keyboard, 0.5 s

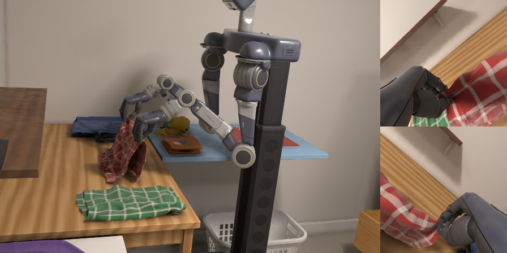R -232 498 1808, -26 96 -10, -90 -28 -35, 0, tips 15 43 122, 20 56 126, 5 53 125, -13 47 122, -27 50 109. L -149 499 1541, -27 96 -7, 94 28 21, 0, tips 20 -44 123, 23 -57 127, 4 -46 122, -13 -47 122, -28 -49 109. Base. Camera 1493, 2 27 96, 100 -9 0

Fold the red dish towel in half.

R> a4 r34 s1 L> a4 r34 s1
